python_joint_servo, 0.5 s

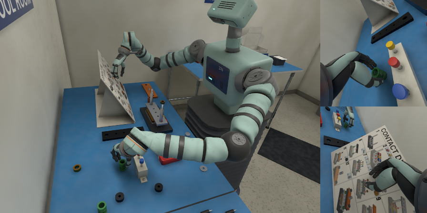R joints 49 46 -2 105 102 -119 39, 546 -258 188, 0 0 -100, 82 58 0, 21, tips 13 23 104, 18 56 105, 3 57 105. L joints 64 51 -48 71 112 -69 -19, 619 209 38, -1 0 -100, -50 87 0, 36, tips 13 -15 104, 17 -64 105, 4 -64 105. Torso joints 203. Base. Camera 697 722 619, -32 -78 -53, -94 34 7
right.servo_j([0.852, 0.808, -0.028, 1.833, 1.787, -2.071, 0.677])
right.gripper.move(0.021)
right.move_thumb(0.013, 0.023, 0.104)
right.move_index(0.018, 0.056, 0.105)
right.move_middle(0.003, 0.057, 0.105)
left.servo_j([1.115, 0.890, -0.841, 1.241, 1.955, -1.206, -0.338])
left.gripper.move(0.036)
left.move_thumb(0.013, -0.015, 0.104)
left.move_index(0.017, -0.064, 0.105)
left.move_middle(0.004, -0.064, 0.105)
torso.move(0.203)
base.move(0.000, 0.000, 0.000)

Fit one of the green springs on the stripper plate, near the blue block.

right.move_thumb(0.013, 0.022, 0.104)
left.servo_j([1.115, 0.888, -0.841, 1.238, 1.953, -1.204, -0.340])
left.gripper.move(0.026)
left.move_thumb(0.013, -0.020, 0.104)
left.move_index(0.017, -0.057, 0.105)
left.move_middle(0.004, -0.058, 0.105)
